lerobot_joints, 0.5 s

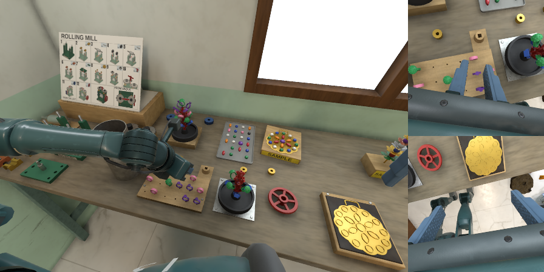R joints -26 123 34 117 -62 80 -138, 377 -299 286, 0 0 -100, 0 -100 0, 110. L joints 77 60 -95 135 -137 66 -119, 418 169 130, 53 -18 -83, -37 -93 -3, 26. Torso joints 461. Base. Head 16 41. Camera 110 23 546, 72 20 -66, 27 -96 0
{"right_j1.pos": -26.2, "right_j2.pos": 122.8, "right_j3.pos": 33.9, "right_j4.pos": 117.4, "right_j5.pos": -62.4, "right_j6.pos": 79.9, "right_j7.pos": -138.2, "right_grip.pos": 100, "left_j1.pos": 76.9, "left_j2.pos": 60.4, "left_j3.pos": -95.1, "left_j4.pos": 134.6, "left_j5.pos": -136.7, "left_j6.pos": 66.1, "left_j7.pos": -118.6, "left_grip.pos": 24, "t1.pos": 460.7, "forward.pos": 0.0, "left.pos": 0.0, "turn_left.pos": 0.0, "pan.pos": 15.8, "tilt.pos": 41.3}

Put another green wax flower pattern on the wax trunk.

{"right_j1.pos": -26.1, "right_j2.pos": 122.9, "right_j3.pos": 34.0, "right_j4.pos": 117.3, "right_j5.pos": -62.3, "right_j6.pos": 80.0, "right_j7.pos": -138.2, "right_grip.pos": 100, "left_j1.pos": 69.0, "left_j2.pos": 75.4, "left_j3.pos": -96.5, "left_j4.pos": 129.9, "left_j5.pos": -154.2, "left_j6.pos": 54.9, "left_j7.pos": -106.6, "left_grip.pos": 24, "t1.pos": 460.0, "forward.pos": 0.0, "left.pos": 0.0, "turn_left.pos": 0.0, "pan.pos": 15.8, "tilt.pos": 41.3}
